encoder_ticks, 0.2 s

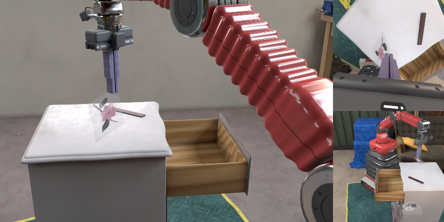R joints 19 52 42 0 87 -14, 720 -239 979, -1 0 -100, -9 -100 0, 2. Camera -36 509 1310, 56 -75 -35, -80 -61 0
2261,2637,2526,2044,3034,1894,2

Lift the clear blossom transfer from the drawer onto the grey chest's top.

2270,2651,2527,2045,3018,1885,0
